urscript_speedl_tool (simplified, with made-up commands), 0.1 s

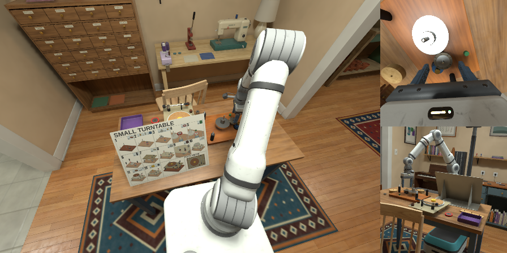R 276 643 594, 0 100 1, 11 -1 99, 74. Base. Head -11 51. Camera 1546, 0 78 62, 100 0 0

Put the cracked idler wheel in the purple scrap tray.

speedl(in_tool([-0.001, -0.006, 0.095, 0.00, 0.00, 0.00]), a=5)
rq_move(83)
set_base([0.000, 0.000, 0.00])
set_head([0.00, 0.00])
